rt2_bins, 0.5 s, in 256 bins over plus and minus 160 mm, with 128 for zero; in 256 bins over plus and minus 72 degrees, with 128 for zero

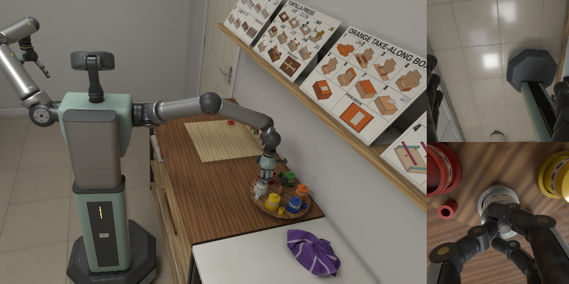R -177 -792 114, -7 -1 -100, -99 8 7, 12, tips 0 -8 144, 23 -2 145, 0 21 147, -23 -2 144. L 490 415 318, 0 0 -100, 0 -100 0, 126, tips 0 76 145, 23 -74 147, 0 -74 147, -23 -74 147. Base. Camera -1219 -258 1104, 79 -19 -58, -15 -98 12

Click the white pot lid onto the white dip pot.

0 128 127 137 128 128 128 254 128 128 128 128 128 128 128 128 128 128 128 128 128 127 129 128 128 128 0 128 128 128 128 128 128 128 128 128 128 128 128 128 128 128
